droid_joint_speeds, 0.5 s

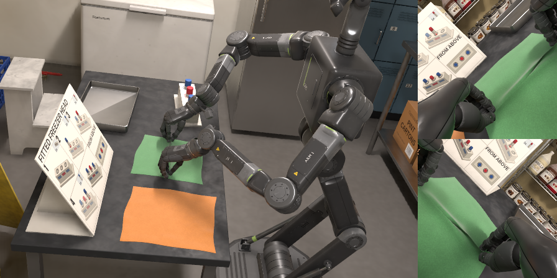R joints 69 36 -101 98 -159 50 -102, 516 -102 18, 14 3 -99, 96 25 14, 0, tips 15 38 125, 22 53 126, 3 54 127, -13 47 122, -28 49 109. L joints 34 29 -52 98 16 -62 41, 514 104 17, 13 -2 -99, -96 24 -13, 0, tips 15 -41 125, 21 -53 126, 3 -53 127, -13 -47 122, -27 -49 109. Torso joints 389. Base. Camera 566 1407 1033, -11 -83 -55, -99 4 14

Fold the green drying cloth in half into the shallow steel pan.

[0.05, 0.02, 0.01, 0.06, 0.06, 0.04, -0.03, 1.00, 0.000, 0.000, 0.000, 0.000, 0.000, 0.000, 0.000, 0.000, 0.000, 0.000, 0.000, 0.000, 0.000, 0.000, 0.000, 0.03, 0.01, 0.02, 0.06, 0.04, -0.07, -0.01, 0.99, 0.000, 0.000, 0.000, 0.000, 0.000, 0.000, 0.000, 0.000, 0.000, 0.000, 0.000, 0.000, 0.000, 0.000, 0.000, 0.000, 0.000, 0.000, 0.000]
